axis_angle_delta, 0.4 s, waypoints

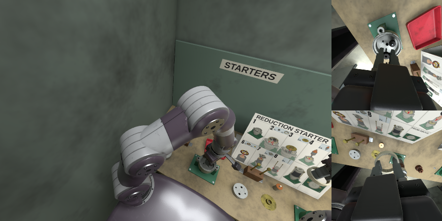R 429 -409 245, 1 0 -100, 41 -91 1, 33. L 333 -36 122, -1 0 -100, 86 -51 -1, 19. Base. Camera 11 36 794, 57 32 -75, 48 -88 0

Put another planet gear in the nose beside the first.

right position: 0.1 0.0 0.1; gripper: 7.3
left position: -0.1 -0.2 -0.7; gripper: 0.0
base: 0.0 0.0 0.0
